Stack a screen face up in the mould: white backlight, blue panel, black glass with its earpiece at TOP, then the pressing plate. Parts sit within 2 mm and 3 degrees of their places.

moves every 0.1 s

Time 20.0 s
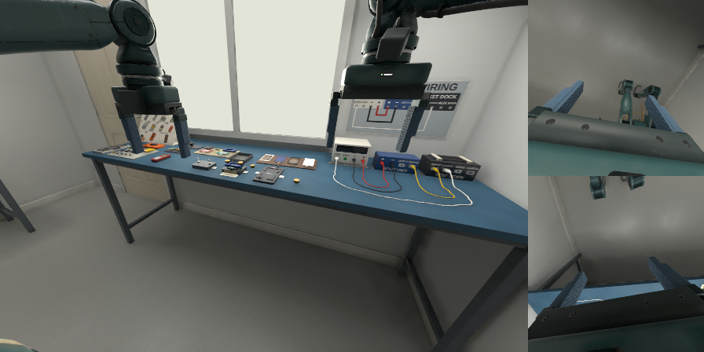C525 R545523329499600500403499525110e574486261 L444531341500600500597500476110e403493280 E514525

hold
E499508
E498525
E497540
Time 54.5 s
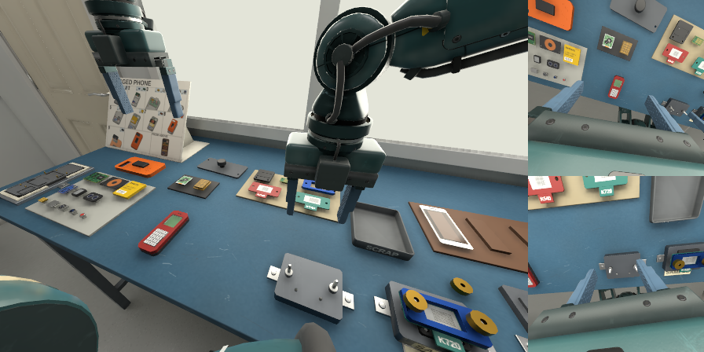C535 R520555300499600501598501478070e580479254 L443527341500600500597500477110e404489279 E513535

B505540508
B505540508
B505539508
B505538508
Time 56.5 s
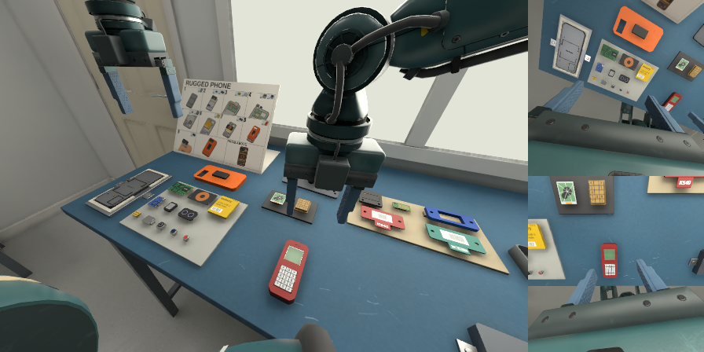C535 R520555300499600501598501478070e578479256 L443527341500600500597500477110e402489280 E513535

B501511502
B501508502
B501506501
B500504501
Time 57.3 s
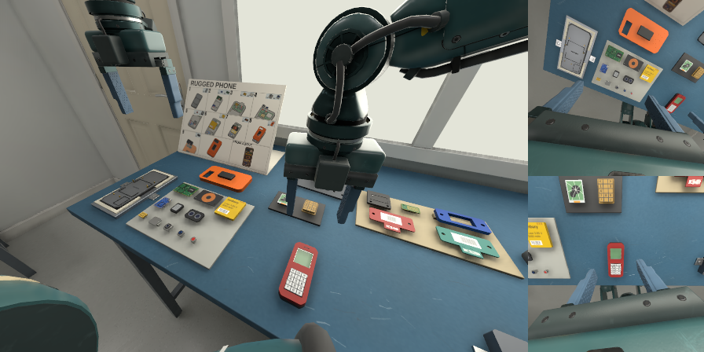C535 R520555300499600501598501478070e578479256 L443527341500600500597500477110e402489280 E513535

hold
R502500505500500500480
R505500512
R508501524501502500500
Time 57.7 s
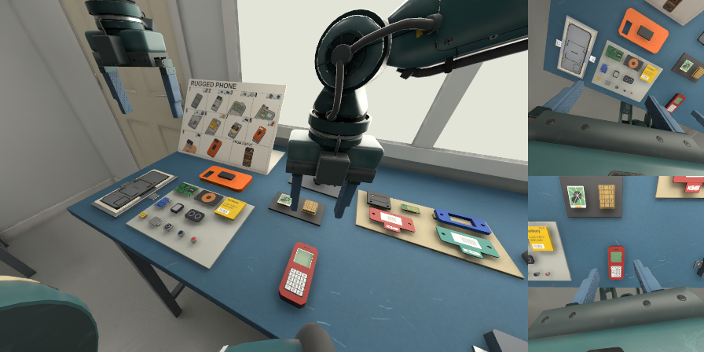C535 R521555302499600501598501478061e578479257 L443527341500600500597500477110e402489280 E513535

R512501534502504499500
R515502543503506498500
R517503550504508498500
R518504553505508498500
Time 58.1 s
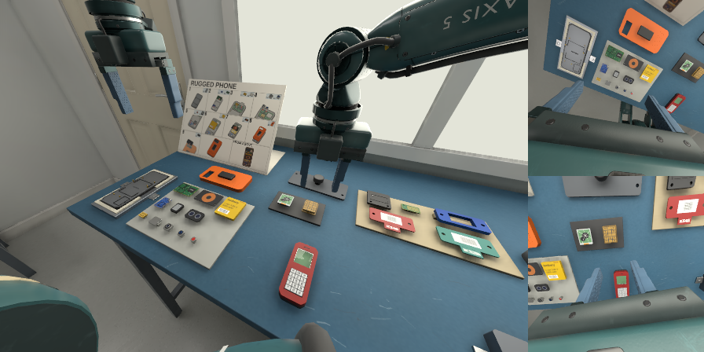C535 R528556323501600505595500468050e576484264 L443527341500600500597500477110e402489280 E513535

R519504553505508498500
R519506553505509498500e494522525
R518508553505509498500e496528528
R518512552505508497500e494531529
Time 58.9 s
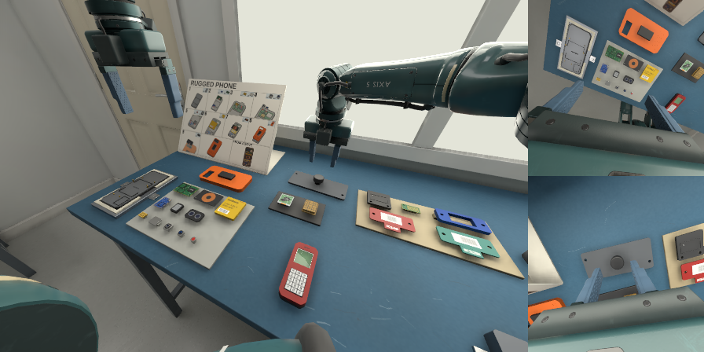C535 R543568363508599514586500449050e569508286 L443527341500600500597500477110e402489280 E513535

R504520514e495516509
R501515506e499509503
R500509502e501505502
R500504501
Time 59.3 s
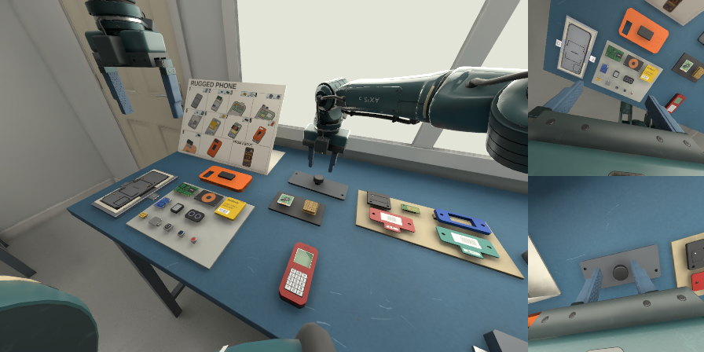C535 R543573366509599515586500449050e568513289 L443527341500600500597500477110e402489280 E513535

R500501500
hold
hold
hold
R499502498
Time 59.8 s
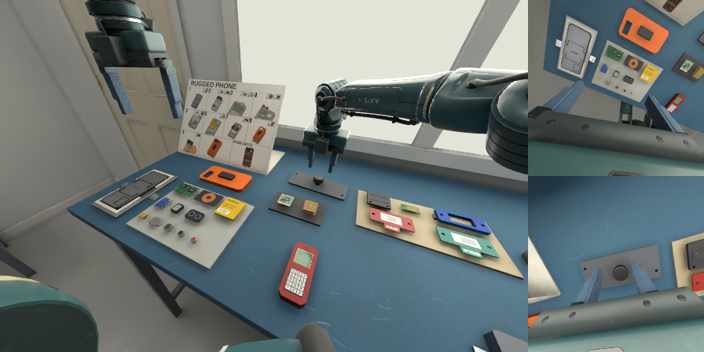C535 R543574366509599515586500449050e568513289 L443527341500600500597500477110e402489280 E513535

R498506495
R498511492500499500500
R497515491
R498516493500499500500
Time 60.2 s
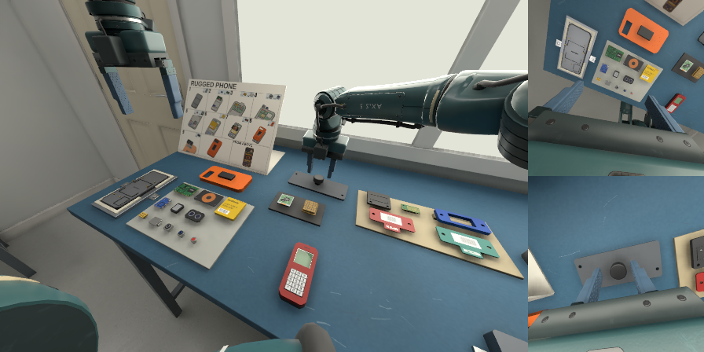C535 R542578363509599515587500450050e571512288 L443527341500600500597500477110e402489280 E513535

R499515495
R499511497
R499507499
hold
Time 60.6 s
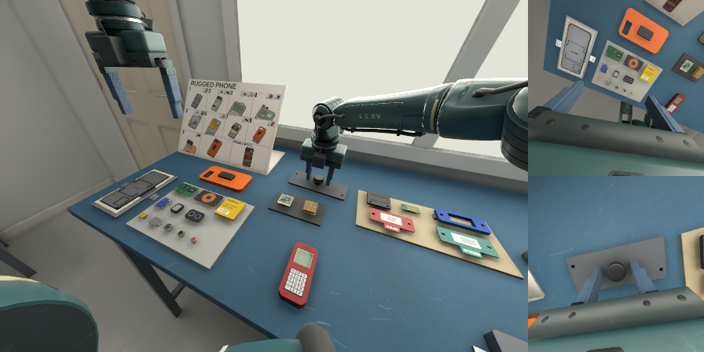C535 R542583362508599515587500450050e572513288 L443527341500600500597500477110e402489280 E513535

hold
R500499500500500500473
hold
R500500500
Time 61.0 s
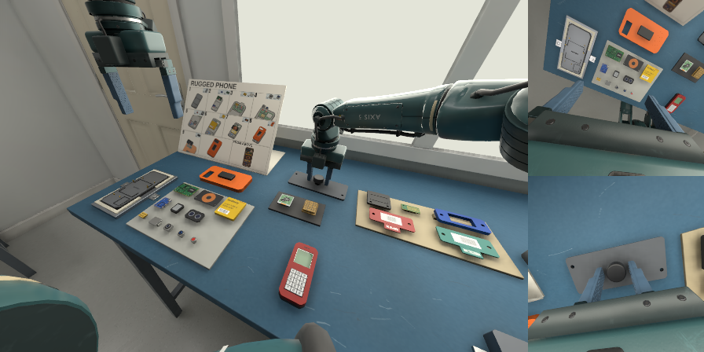C535 R542583362508599515587500450039e572514288 L443527341500600500597500477110e402489280 E513535

hold
hold
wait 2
R500500500500500501490
hold
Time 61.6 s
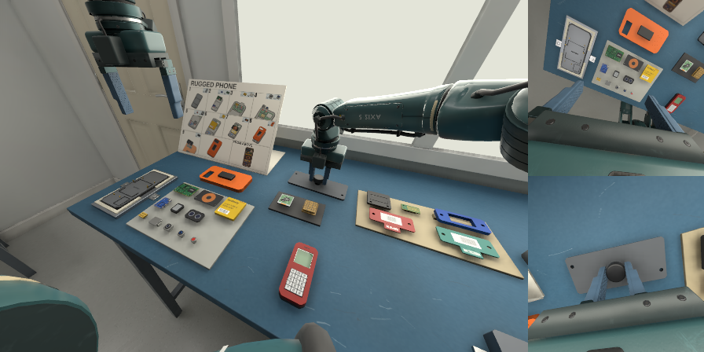C535 R542583362508599515587500450031e572514288 L443527341500600500597500477110e402489280 E513535

hold
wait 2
R500496500
R500489500
R500477501
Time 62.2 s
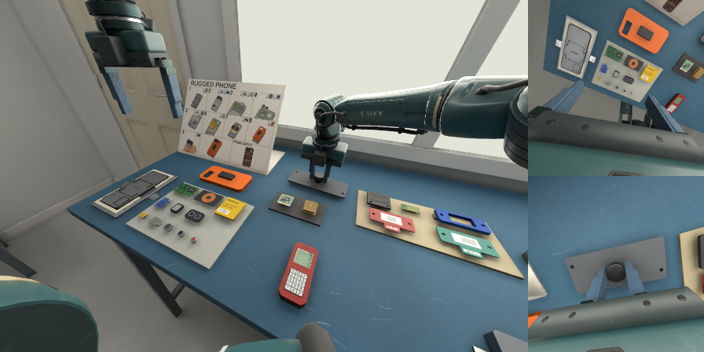C535 R542580361508599515587501450031e572513288 L443527341500600500597500477110e402489280 E513535

R500468500
R500463500
R500463500
R500469500
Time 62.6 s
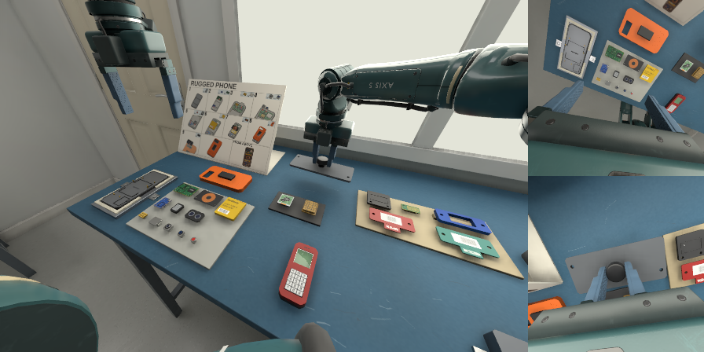C535 R542565361508599515587501451031e571508286 L443527341500600500597500477110e402489280 E513535

R499477500
R499485501
R500490501
hold
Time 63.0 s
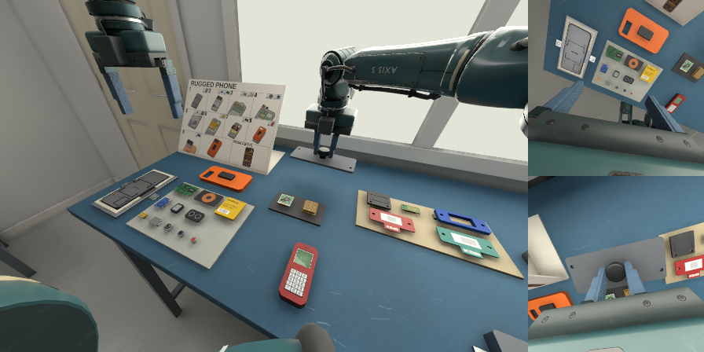C535 R542559362507599515587501451031e569506285 L443527341500600500597500477110e402489280 E513535

hold
hold
B500499497
B499497488
B498493474
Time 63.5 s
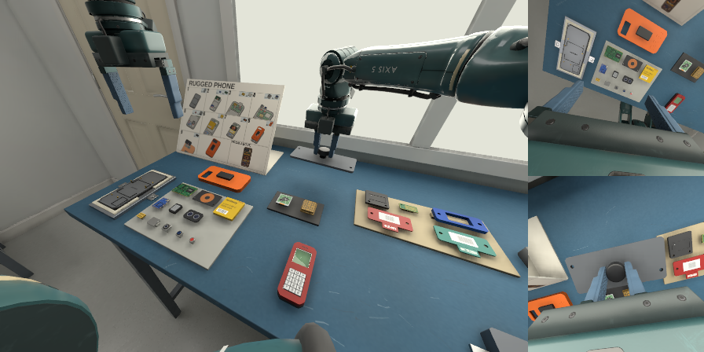C535 R542559362508599515587501451031e569506285 L443527341500600500597500477110e402489280 E514535

B497490460
R502499499 B496487449
B495484440
B494482433
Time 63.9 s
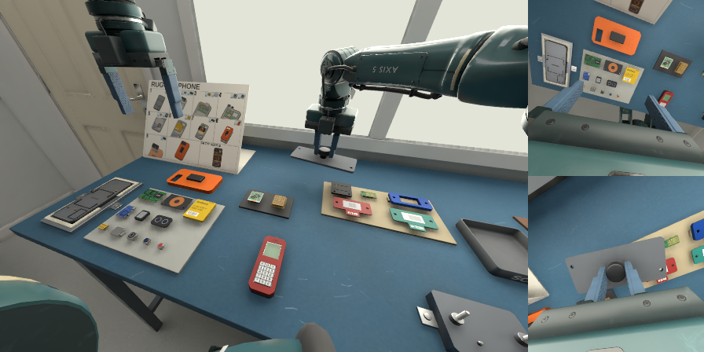C535 R542559361508599515587501451031e570506285 L443527341500600500597500477110e402489280 E513535

B493482428
B493481425
B493481425
B494482429
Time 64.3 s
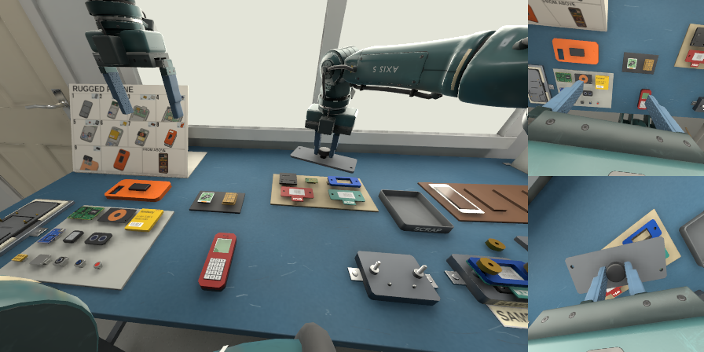C535 R542559362507599515587501451031e569506285 L443527341500600499597500477110e402489280 E513535

R500499500500500499500 B495484435
B495486443
B496488453
R499499499 B497491465
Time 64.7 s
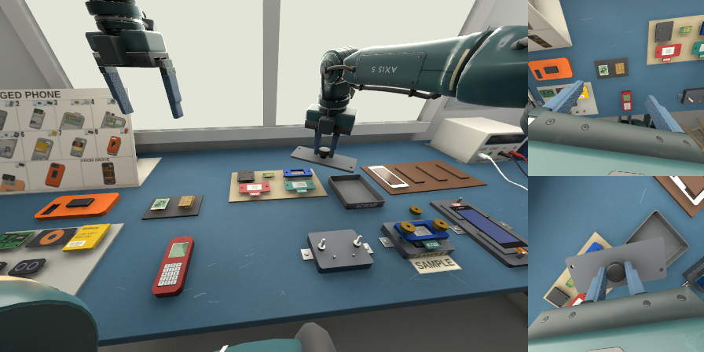C535 R542559362508599515587500451031e569506285 L443527341500600500597500477110e402489280 E513535

B498494478
B499498490
hold
hold
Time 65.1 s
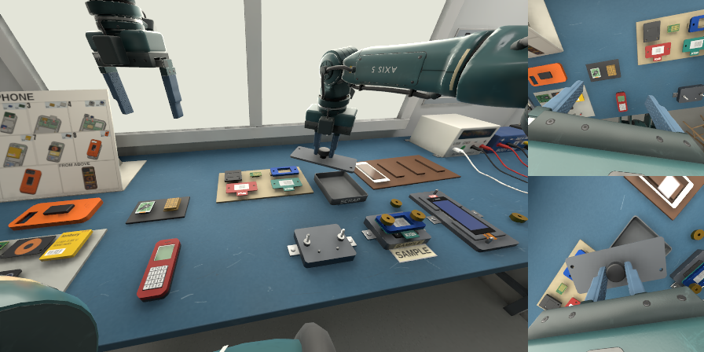C535 R542559362508599515587500451031e569506285 L443527341500600500597500477110e402489280 E513535

hold
hold
R505499500
R512499501500501500500
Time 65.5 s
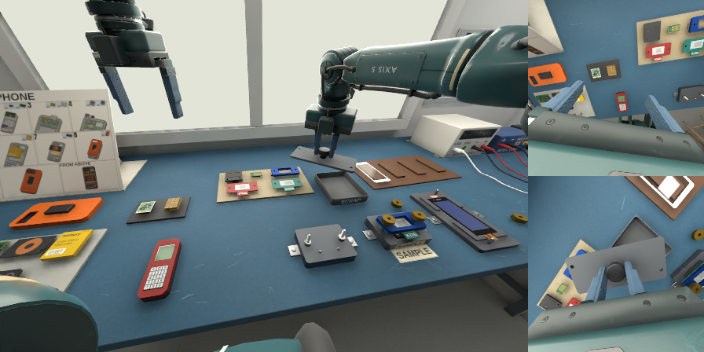C535 R543559362508599515587500451031e570506285 L443527341500600500597500477110e402489280 E513535

R524499502500504500500
R535500502500507500500
R542500500500512500500
R545499498500516500500
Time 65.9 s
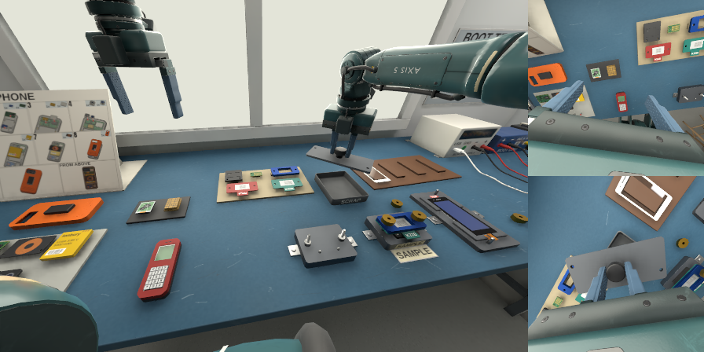C535 R556560362510599514581500441031e576507284 L443527341500600500597500477110e402489280 E513535

R547499496500518500500e523503494
R547499493500518499500e524503492
R546499489500518499500e525501490
R544499487501518500500e528503488
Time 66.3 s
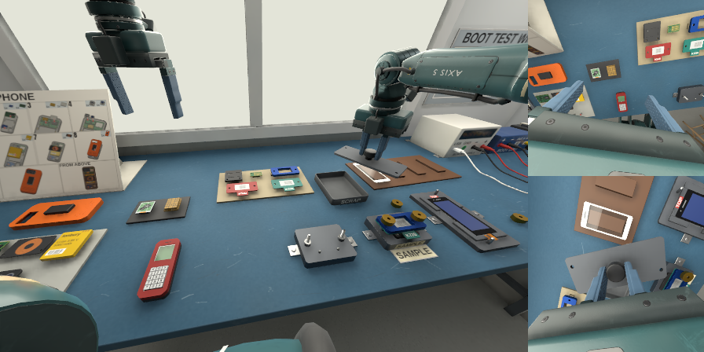C535 R574560360513599511565500424031e586508280 L443527341500600500597500477110e402489280 E513535

R543499484501518500500
R543500480500518500500
R542499478500518500500e527501483
R541500476500518499500e528504481
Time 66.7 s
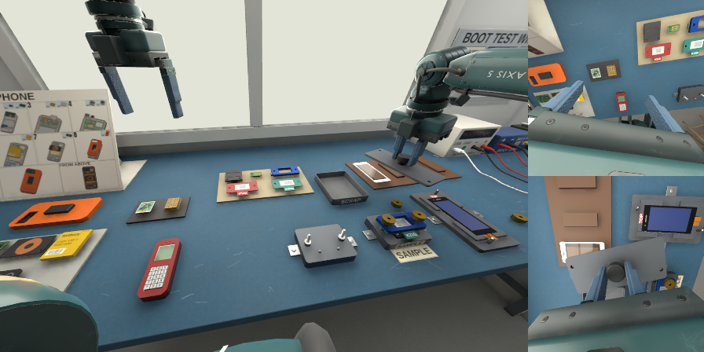C535 R596560351516599507539501408031e599508273 L443527341500600500597500477110e402489280 E513535

R540501473500518500500
R539502470500516500500
R539504468499510500500
R538507467499505500500e530510470
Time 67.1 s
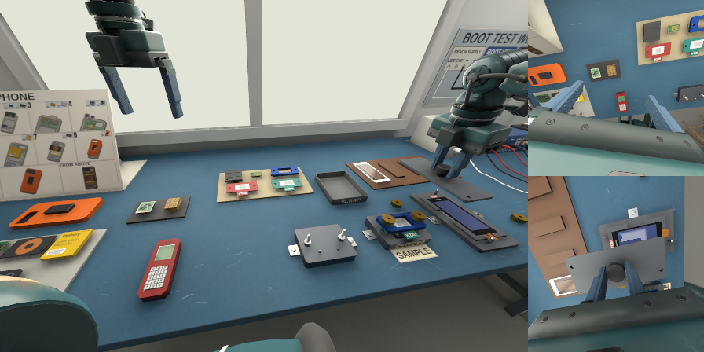C535 R613561339517598503517500401031e611509262 L443527341500600500597500477110e402489280 E513535

R531513471
R523519477
R512521487
R504520495
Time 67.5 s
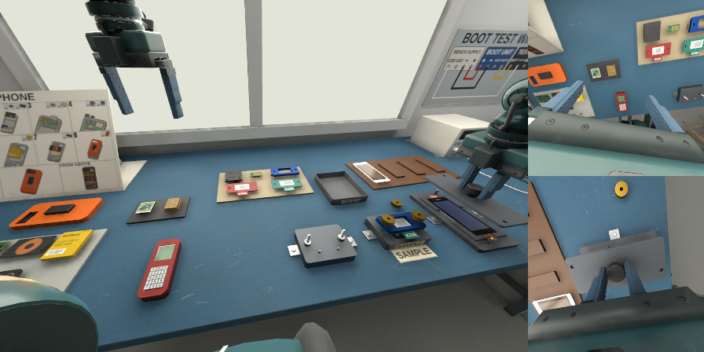C535 R624569329517599503516500401031e620514253 L443527341500600500597500477110e402489280 E513535

R501515499
R500508500
R500503499
Re502504499
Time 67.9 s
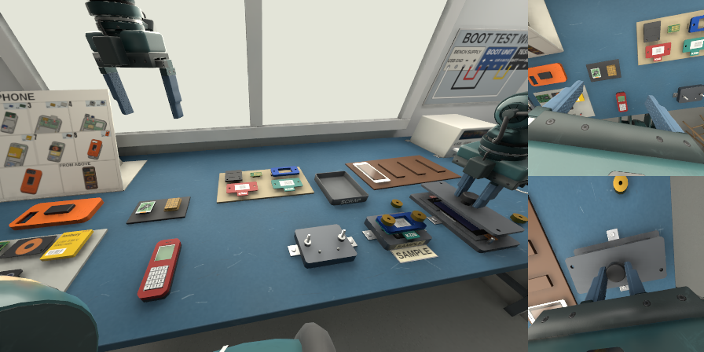C535 R624573329517599503516500401031e621516252 L443527341500600500597500477110e402489280 E513535

hold
hold
hold
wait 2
R499499501
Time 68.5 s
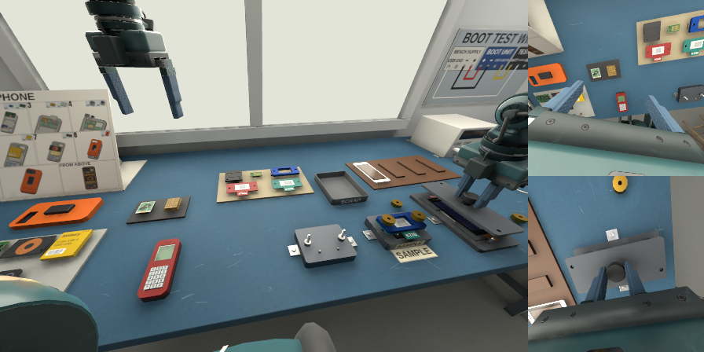C535 R624573329517599503516500401031e621517252 L443527341500600500597500477110e402489280 E513535

R499498501
hold
hold
hold
R499501498
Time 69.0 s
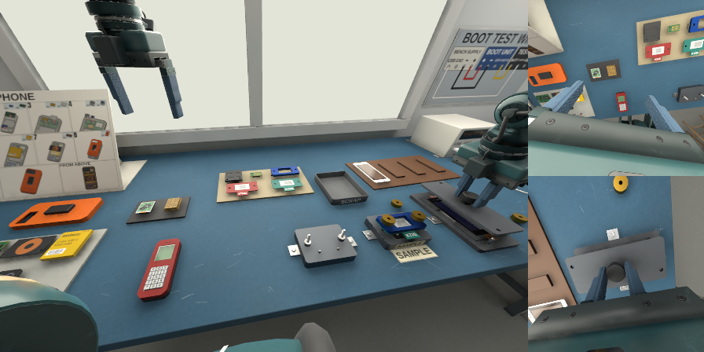C535 R624573329517599503516500401031e621517252 L443527341500600500597500477110e402489280 E513535

R498503496
R498504497
R498504498
hold
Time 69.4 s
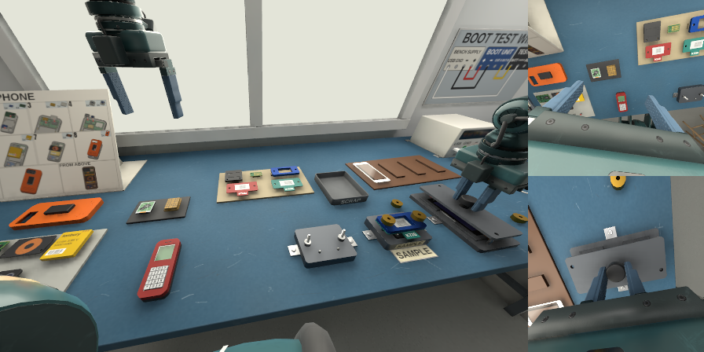C535 R623575328517599503516500401031e622518251 L443527341500600500597500477110e402489280 E513535

hold
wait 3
R501500500
R501501500
R501503499
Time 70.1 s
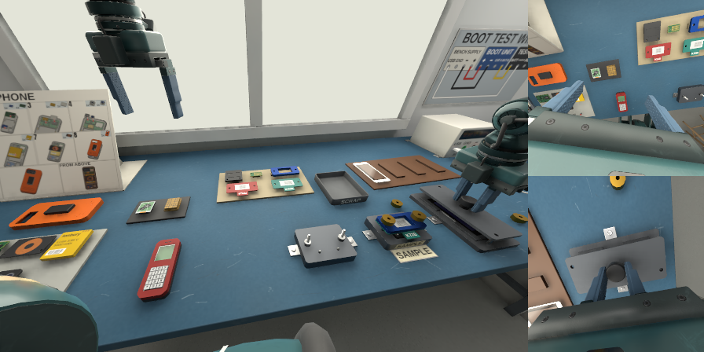C535 R623576328517599503516500401031e622518251 L443527341500600500597500477110e402489280 E513535

R500505499
R500505500
R500505500
R500505500
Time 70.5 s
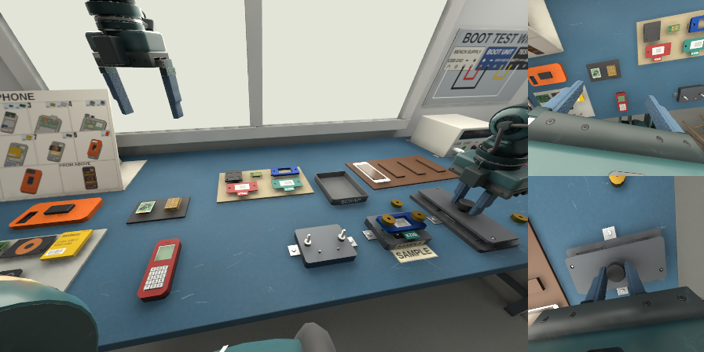C535 R623578327517599503516500401031e622519251 L443527341500600500597500477110e402489280 E513535

R500504500
R500502500
hold
hold
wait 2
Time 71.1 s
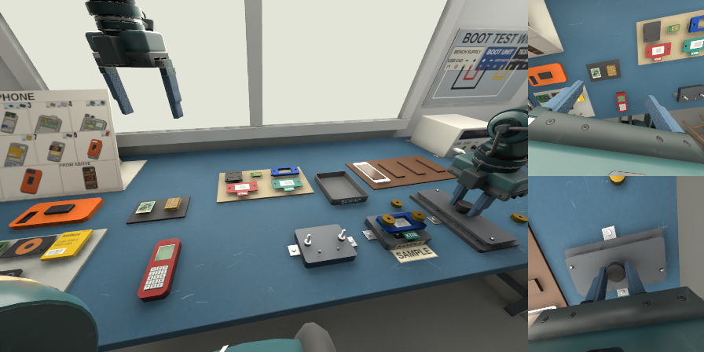C535 R623579328517599503515500401031e623519252 L443527341500600500597500477110e402489280 E513535

R500500500500500500519
hold
hold
hold
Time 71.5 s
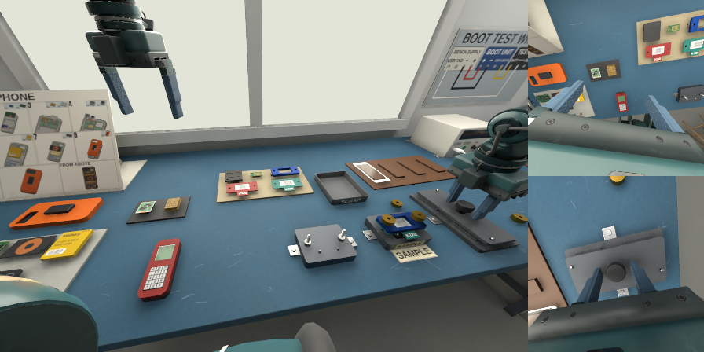C535 R624579328517599503515500401050e623519252 L443527341500600500597500477110e402489280 E513535

hold
hold
R500498500
R500494500
R499485500
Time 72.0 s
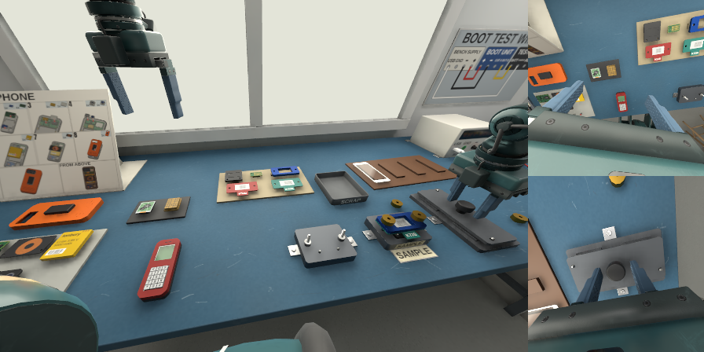C535 R624578327517599503515500401050e623519251 L443527341500600500597500477110e402489280 E513535

R499475500
R500466500
R501458500
R500457501
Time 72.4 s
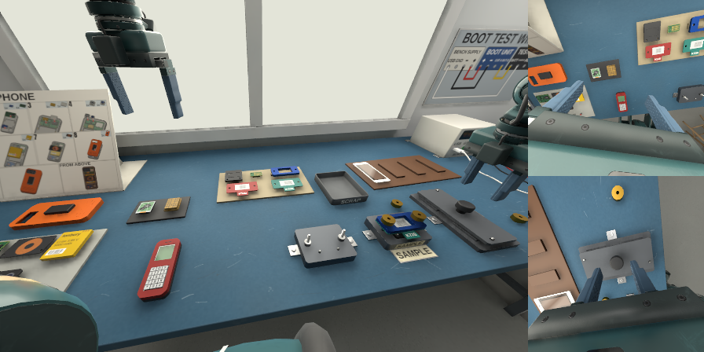C535 R624562327517599503516500401050e621514251 L443527341500600500597500477110e402489280 E513535

R500461501
R500469500
R500476500e492488502
R500483500
